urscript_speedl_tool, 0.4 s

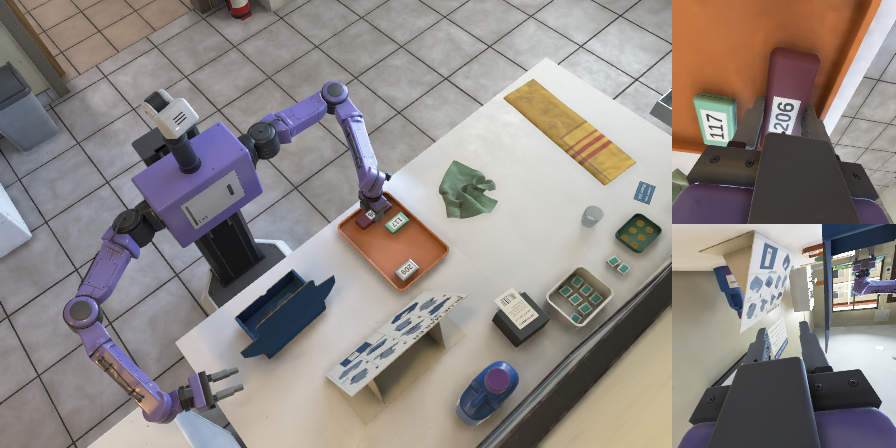R -394 1453 335, 91 17 38, -38 1 92, 39. L 3 1614 946, 0 100 0, -65 0 76, 49. Base. Camera 1637, -7 87 49, 100 8 0

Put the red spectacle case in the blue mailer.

speedl(in_tool([0.000, 0.000, 0.000, 0.00, 0.00, 0.00]), a=5) # right
rq_move(148) # right
speedl(in_tool([0.015, 0.000, -0.061, 0.00, 0.00, 0.00]), a=5) # left
rq_move(138) # left
set_base([0.000, 0.000, 0.000])
